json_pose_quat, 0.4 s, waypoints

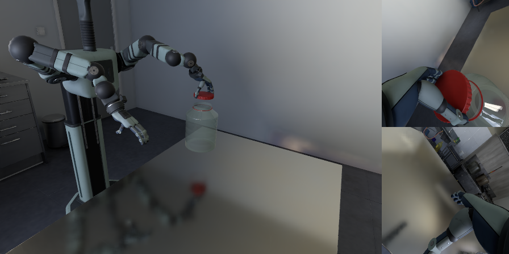R 577 -241 1010, 1 0 -100, 100 6 1, 81, tips 13 -31 89, 18 110 89, 3 110 91, -11 111 88. L 631 211 1090, 0 1 -100, -31 -95 -1, 81, tips 13 16 101, 18 -93 102, 3 -93 104, -11 -91 101. Camera 1171 -786 1410, -48 78 -40, 84 54 3
{"right": {"position": [0.577, -0.241, 1.010], "rotation": [0.001, 0.687, 0.727, 0.004], "gripper": 0.081, "thumb": [0.013, -0.031, 0.089], "index": [0.018, 0.110, 0.089], "middle": [0.003, 0.110, 0.091], "ring": [-0.011, 0.111, 0.088]}, "left": {"position": [0.631, 0.211, 1.090], "rotation": [0.003, -0.988, 0.156, -0.001], "gripper": 0.081, "thumb": [0.013, 0.016, 0.101], "index": [0.018, -0.093, 0.102], "middle": [0.003, -0.093, 0.104], "ring": [-0.011, -0.091, 0.101]}}

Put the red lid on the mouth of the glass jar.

{"right": {"position": [0.578, -0.242, 1.009], "rotation": [0.001, 0.687, 0.727, 0.003]}, "left": {"position": [0.633, 0.210, 1.090], "rotation": [0.002, -0.988, 0.156, 0.001], "thumb": [0.010, 0.006, 0.103], "index": [0.016, -0.081, 0.106], "middle": [0.004, -0.086, 0.105], "ring": [-0.010, -0.086, 0.103]}}
